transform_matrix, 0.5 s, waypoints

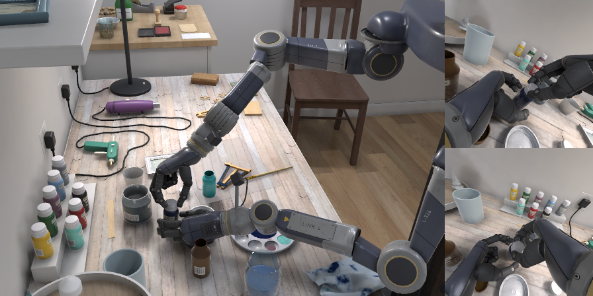R 668 -11 84, 10 40 -91, 99 -5 9, 22, tips 15 29 124, 24 64 124, 6 68 125, -10 43 56, -22 42 51. L 667 0 38, 55 -73 -40, -82 -57 -9, 52, tips 15 -14 124, 24 -80 125, 6 -81 125, -10 -41 66, -22 -39 59. Camera 693 847 768, -14 -84 -53, -99 16 2
right matrix: 0.008 0.995 0.101 0.668 0.914 -0.048 0.403 -0.011 0.406 0.089 -0.910 0.084; gripper: 0.022; thumb: 0.015 0.029 0.124; index: 0.024 0.064 0.124; middle: 0.006 0.068 0.125; ring: -0.010 0.043 0.056; little: -0.022 0.042 0.051
left matrix: 0.165 -0.816 0.554 0.667 -0.378 -0.571 -0.729 0.000 0.911 -0.089 -0.402 0.038; gripper: 0.052; thumb: 0.015 -0.014 0.124; index: 0.024 -0.080 0.125; middle: 0.006 -0.081 0.125; ring: -0.010 -0.041 0.066; little: -0.022 -0.039 0.059

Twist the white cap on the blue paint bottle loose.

right matrix: 0.357 0.901 0.246 0.668 0.840 -0.425 0.338 -0.010 0.409 0.086 -0.908 0.084; gripper: 0.007; thumb: 0.016 0.047 0.117; index: 0.022 0.056 0.122; middle: 0.006 0.056 0.120; little: -0.021 0.042 0.051
left matrix: 0.173 -0.818 0.549 0.667 -0.379 -0.570 -0.729 0.000 0.909 -0.082 -0.409 0.037; thumb: 0.015 -0.013 0.125; index: 0.024 -0.081 0.126; middle: 0.006 -0.080 0.126; ring: -0.010 -0.041 0.065
